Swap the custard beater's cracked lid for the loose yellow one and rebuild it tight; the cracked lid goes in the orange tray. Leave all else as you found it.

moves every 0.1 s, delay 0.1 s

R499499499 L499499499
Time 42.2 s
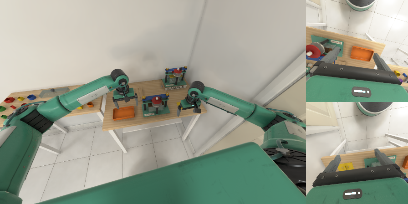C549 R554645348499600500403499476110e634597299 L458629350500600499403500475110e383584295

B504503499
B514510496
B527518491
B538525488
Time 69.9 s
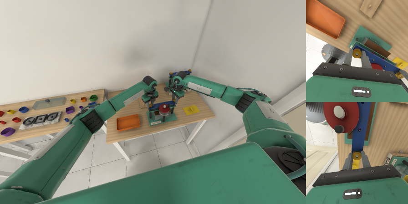C549 R540651383500600500439500579027e612589323 L493651369500600499575501566027e426600304

R499499498499443500500 L500498498501443499500
R499499498499443500500 L500498498501443499500
R499499498500445500500 L500498498501445499500
R499499498500452500500 L500498498501453499500
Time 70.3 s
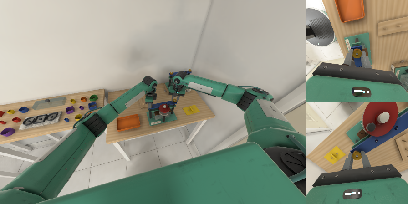C549 R540651383500600500400500508027e613586324 L493651369500600499502501600027e429605302

R499499498500463499500 L500498498501463499500
R499499498500479499500 L500498498501479500500
hold
L500498498501499500500
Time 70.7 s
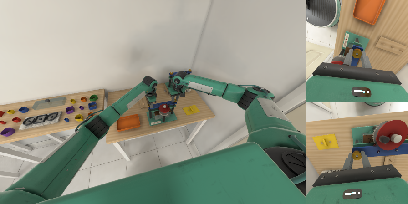C549 R540651383500600500406500465027e613584324 L493651369500600499459501591027e431608300

hold
R499499498500500500500
hold
R499499498500502500517 L500498498501503500517
R499499498500513500500 L500498498501514500500
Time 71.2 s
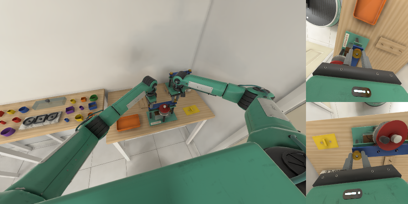C549 R540651383500600500407500464027e613584324 L493651369500600499458501591027e431608300

R500498499500527500500 L500498498500528500500e499495503
R500498499500542499500 L499499499500542500500
R499499499500552499500 L499500499500552500500
R499499499500556500500 L498499499500556500500
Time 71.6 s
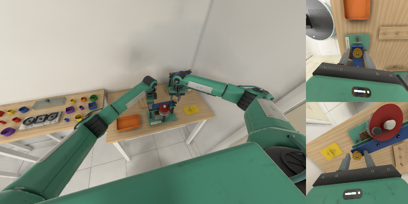C549 R540651383500600500401500510044e613586324 L494651369500600499504501600044e430607301

R499499499501557500500 L499499499500556500500
R500499498501557500500 L499499499500557500500
R499498498501557500500 L499499498500557500500
R499498499500557500500 L499498498500557500500e499490505
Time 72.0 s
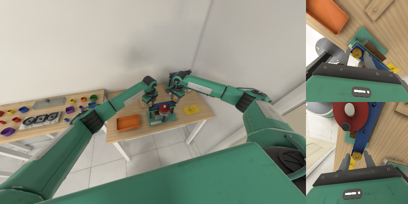C549 R540651383500600500441500581044e612588323 L494651369500600499576500564044e426601304

R499499499500557500500 L500498499500557500500
R500499499500557500500 L499499499500557500500
R500499499501557500500 L499499499500557500500
R499499499501557499500 L499499498500557500500
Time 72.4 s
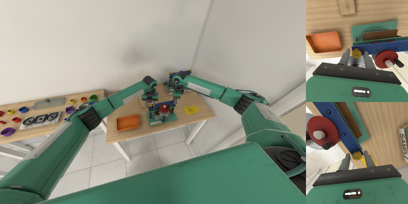C549 R540651383500600499510501600044e612592323 L494651369500600499600500497044e424596306

R499498498500557499500 L499498499500557500500
R499499498500557500500 L498499499500557500500
R499499499501557500500 L499499499500557500500e501493503
R499499499501557500500 L500499498500557500500
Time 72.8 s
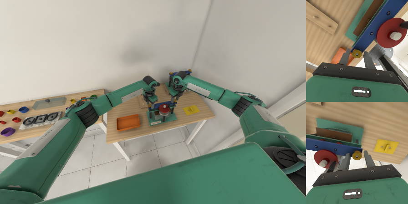C549 R540651383500600499586500551044e611595322 L494651369500600499557499418044e423591308

R499498499500557500500 L500498498500557501500
R500498499500557500500 L499498499500557500500
R500499498500557499500 L499499499500557500500
R499499498500557499500 L498499499500557500500
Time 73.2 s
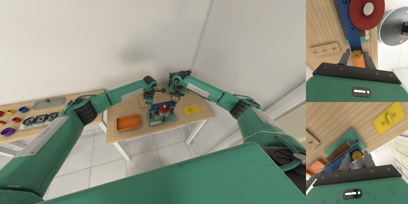C549 R540651383499600500595501470044e610599320 L494651369500600499477499403044e422588309

R498499499501557500500 L499499498500557500500e502496502
R499499499501557500500 L499499498500557500500
R500499498500557500500 L500499499500557500500
R500498499500557500500e490515497 L500498499500556501500
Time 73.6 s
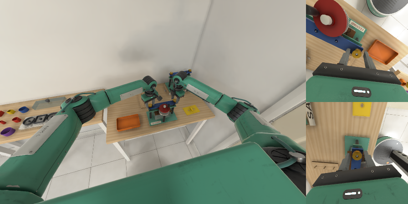C549 R540651383499600500542500409044e608603319 L494651369501600499412500452044e421585310

R499499499500555499500 L499499498500555501500
R499499499500547499500 L499499498500548500500
R499499499500535500460 L499499499500535500460
R499499498500507500460 L499498499500507500460
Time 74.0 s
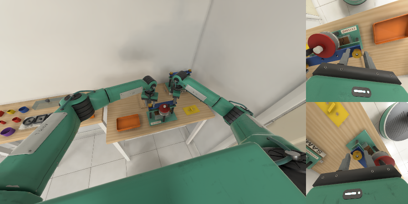C549 R540651383500600500477500403044e605609317 L494651369500600499401501517044e421582310

R500499498500480500460 L500498498500480500460
R500498499500459500500 L499499499500459500472
R500498499500448500500 L499499499500448499500e503509498
R500498499500443500500 L499499499500443500500
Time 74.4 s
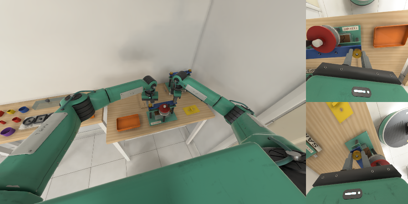C549 R540651383499600500504500400027e606608317 L494651369500600499401500489027e422582310

R500498499500442500500 L499499498500443500500
R500498499500442500500 L499499498501443499500
R500498499500442500500 L499499498501443499500
R500498499500443500500 L499499498501443499500
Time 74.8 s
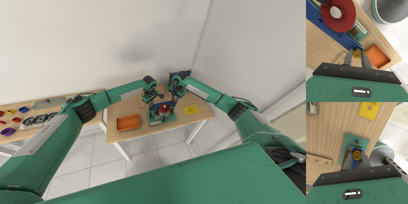C549 R540651383500600500577500436027e608602319 L494651369500600499441499419027e422585310

R500498500500443500500 L499499498501443499500e504511498
R500498500500442500500 L500499498501442499500
R499498500500442500500 L500499498501443499500
R499498500500442500500 L500499498501443500500
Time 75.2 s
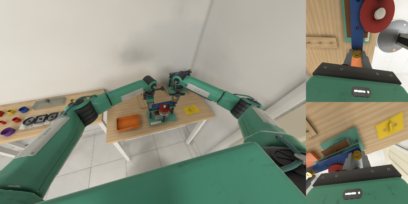C549 R540651383500600500599500513027e610598321 L494651369500600499521499402027e423589309

R499498500499442500500 L500499498501443500500
R499498500499442500500 L500499498501442500500e505512496
R499498499500443500500 L500499498501443500500
R498498499500442500500 L500498498501443500500
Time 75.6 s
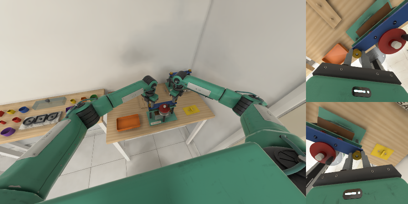C549 R541651383500600500565500576027e611594322 L494651369500600499581499441027e423593307

R498498499500442500500 L500498498501443500500
R498498499500443501500 L500498498501443500500
R498498499499443500500 L500498498501443500500
R499498499499443500500 L500499498501443499500e509513495
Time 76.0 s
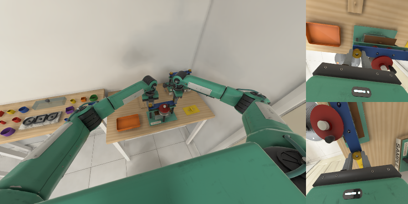C549 R540651383500600500476500597027e612590323 L494650369500600499595500531027e425597306

R499498498500443500500 L500499498500444499500
R499499498500443501500 L500499498500443499500
R499499498500442500500 L500499498500443500500
R499498498499442500500 L500499498500443500500
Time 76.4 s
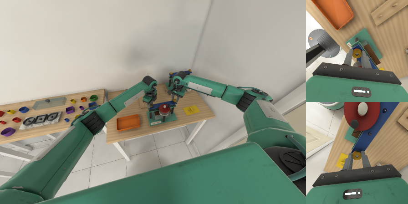C549 R540651383500600500412500548027e613587324 L494651369500600499542501591027e427602303

R499498498499445500500 L500498498500445500500
R499498498500453500500 L500498498500452500500
R499498498500463500500 L500498498501463499500e510510496
R499496498500479500500 L500497498501479499500
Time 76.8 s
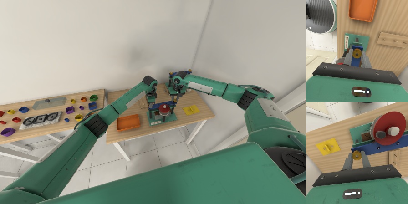C549 R540651383500600501403500476027e613585324 L494651369500600499469501595027e430607301

R499495498 L500495498
hold
R500497498
hold
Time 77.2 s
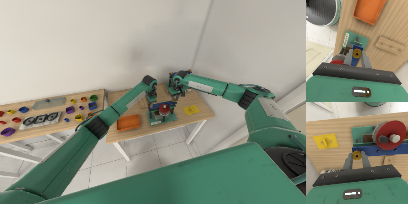C549 R540650383500600500407500464027e613584324 L494650369501600500458501591027e431609300

hold
R500490498 L500490498
R500481498 L500482498
R499475498500502500500 L499478495500501500500
R500475498500505500500 L497481490
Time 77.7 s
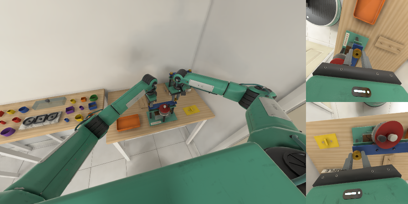C549 R540647383500600500406500465027e614582324 L494647369501600499458501591027e431607301

R502479498500517500500 L491489479500502500500
R504487496500530500500 L487498468499503500500
R506495493500539499500 L485503460499504500500
R507499492500542499500 L486505460500504500500
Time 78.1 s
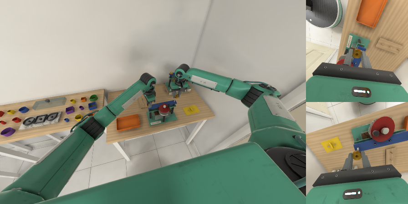C549 R541639383500600500401500488027e615580324 L491642361500600500460501592027e425610299

R509501492500544500500 L489515468500504500500
R510502493501544500500 L492527477499503500500
R509503493501544500500 L494539483499504500500
R509503493500544500500 L494546484500504500500
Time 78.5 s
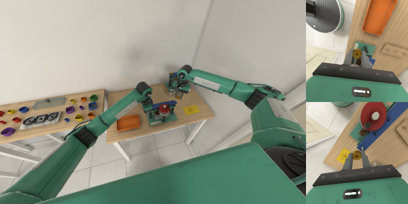C549 R545639380500600500413500549027e619582322 L486648348500600499465501594027e416618292

R509503493500544500500 L493550483500505500500
R508503492500544500500 L493551484500505500500
R508503492500544500500 L495551488500504500500
R509504492500545500500 L497551492500503500500
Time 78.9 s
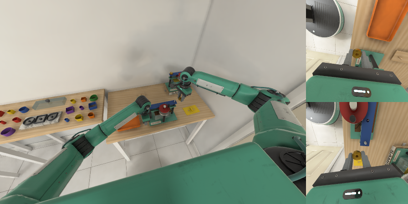C549 R549641378500600500460500592027e622583318 L484669342500600499471501596027e412626283

R509504493501545500500 L499543495
R508504493500544499500 L499534497
R508503493500544499500 L499523499
R508504492500544500500 L499515499
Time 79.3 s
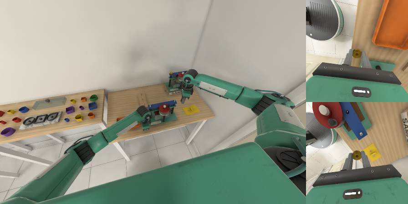C549 R553643375500600500516500599027e625585315 L484687340500600498474501596027e414630278

R508505492501544500500 L499510499
R509506492501544500500 L499508499
R508508493500544500500 L499504499
R507509493500544500500
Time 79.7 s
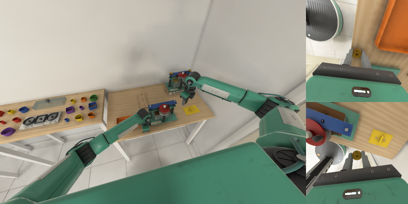C549 R557646372500600500578500563027e628587311 L483694340500600499474501596027e415632277

R507513493500544499500
R507515494500544499500
R507519494501545500500
R506522494501544500500e502507494
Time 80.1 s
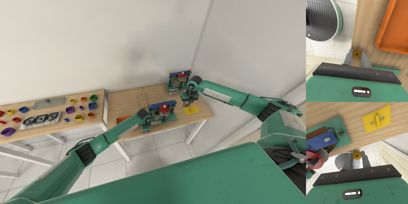C549 R561652370500600499600500503027e630589308 L483695340500600499474501596027e415632277

R506525494500544500500
R506526495500544500500
R505531495500544500500
R504534495501543499500
